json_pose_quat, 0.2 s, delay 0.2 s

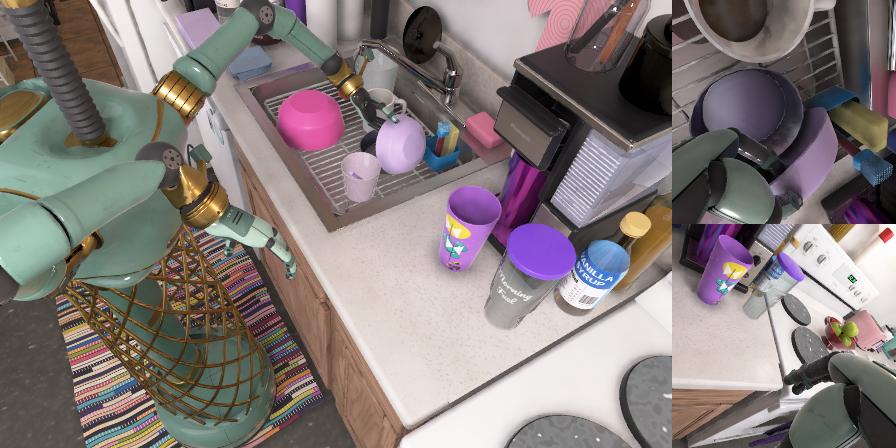R 338 -70 1143, 0 0 -100, 100 0 0, 81, tips 13 -10 103, 18 89 104, 3 90 105. L 439 446 1014, 93 -37 5, -5 2 100, 0, tips 13 -37 102, 18 -46 104, 4 -48 103. Camera 555 -393 1704, -18 59 -79, 96 29 0
{"right": {"position": [0.338, -0.070, 1.143], "rotation": [0.000, -0.707, -0.707, 0.001], "gripper": 0.081, "thumb": [0.013, -0.010, 0.103], "index": [0.018, 0.089, 0.104], "middle": [0.003, 0.090, 0.105]}, "left": {"position": [0.439, 0.446, 1.014], "rotation": [0.600, 0.570, 0.386, 0.408], "gripper": 0.000, "thumb": [0.013, -0.037, 0.102], "index": [0.018, -0.046, 0.104], "middle": [0.004, -0.048, 0.103]}}

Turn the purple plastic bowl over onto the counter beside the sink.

{"right": {"position": [0.339, -0.070, 1.143]}, "left": {"position": [0.445, 0.442, 1.038], "thumb": [0.016, -0.057, 0.090], "index": [0.016, -0.028, 0.095], "middle": [0.004, -0.042, 0.100]}}
